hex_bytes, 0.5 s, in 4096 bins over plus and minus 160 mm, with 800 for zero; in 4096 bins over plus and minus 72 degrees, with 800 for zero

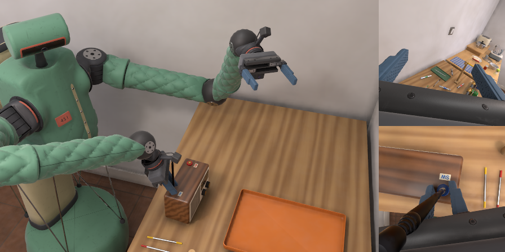R -56 1030 938, 44 90 -1, -3 1 -100, 25. L 232 635 966, 31 7 -95, -95 -7 -32, 110. Base. Camera 1171, 0 63 77, 100 0 0

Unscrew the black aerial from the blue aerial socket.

800808803592800CEDC6C7FD7FB801800800800000800800800
